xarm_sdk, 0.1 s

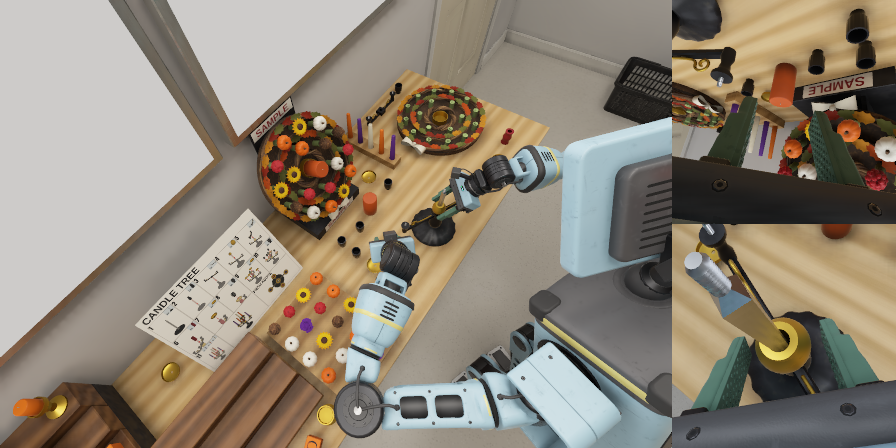R 554 33 135, 29 60 -74, 90 -44 -1, 59. L 532 253 203, 58 -27 -77, 42 91 0, 45. Base. Camera 204 515 1113, 44 -16 -88, -52 -84 -11
right.set_servo_cartesian([554.2, 32.8, 135.4, -179.3, -41.9, 63.5])
right.set_gripper_position(456)
left.set_servo_cartesian([532.3, 253.1, 203.3, 179.8, 39.7, 154.8])
left.set_gripper_position(347)
base.move(0.0, 0.0, 0.0)

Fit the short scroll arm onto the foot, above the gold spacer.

right.set_servo_cartesian([550.3, 13.3, 154.8, -179.3, -41.9, 63.3])
left.set_servo_cartesian([532.3, 253.0, 203.4, 179.8, 39.7, 154.8])
